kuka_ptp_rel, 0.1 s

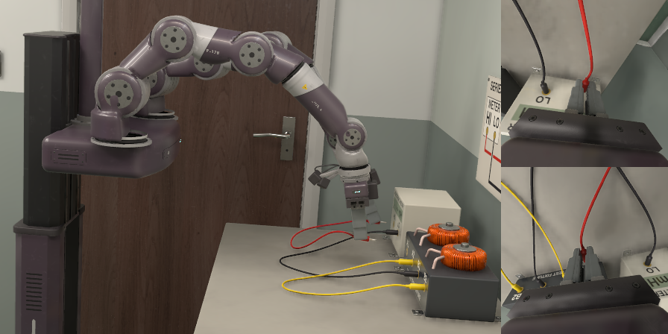R joints -3 42 43 48 3 37 3, 593 -152 83, 18 4 -98, 3 100 4, 11. L joints -13 71 -7 78 -24 14 36, 646 79 61, 43 1 -90, -2 100 0, 11. Torso joints 822. Base. Camera 422 -1832 560, -5 98 -20, 100 6 6

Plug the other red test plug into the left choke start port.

R: PTP_REL {A1 -0.27, A2 3.44, A3 -1.76, A4 -2.66, A5 -1.37, A6 -0.37, A7 0.40}
R: GRIP(0.0)
L: PTP_REL {A1 0.01, A2 -0.14, A3 0.05, A4 0.19, A5 -0.19, A6 -0.13, A7 0.19}
L: GRIP(0.0)
